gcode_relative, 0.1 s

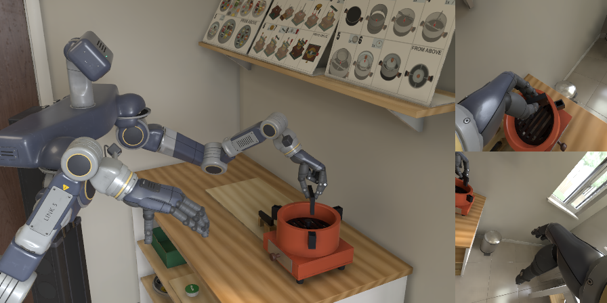R 395 -376 427, 22 10 -97, 95 18 24, 96, tips 15 -12 123, 21 106 124, 4 106 125, -13 107 122, -28 104 102. L 662 155 277, 5 -25 -97, -98 -18 0, 8, tips 15 -33 124, 24 -55 126, 6 -56 125, -10 -42 56, -22 -42 51. Base. Camera 658 -1204 929, -17 92 -36, 98 18 -1

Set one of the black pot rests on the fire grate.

T2 G91 G1 X0.7 Y-10.8 Z-7.6 A0.1 B0.0 C-0.8 S0.0
T2 M100 (ring) -0.2 -1.1 -0.5
